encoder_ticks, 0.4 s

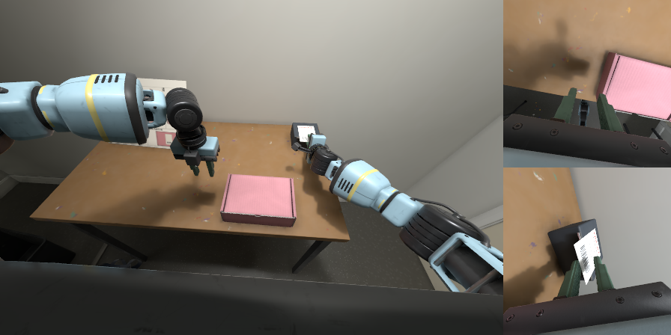R joints 72 24 -68 63 -13 -36 -8, 755 -211 866, 94 -1 -35, 35 -1 94, 24. L joints 119 37 -108 103 95 -77 63, 481 169 957, -1 0 -100, -2 -100 0, 36. Torso joints 459. Base. Camera 158 5 1372, 64 4 -76, 6 -100 0
2873,2321,1270,2762,1896,1641,1953,24,3404,2464,823,3219,3129,1177,2767,36,459,0,0,2048

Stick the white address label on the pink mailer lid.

2875,2321,1269,2762,1900,1641,1950,24,3404,2464,823,3219,3129,1177,2767,36,459,0,0,2048
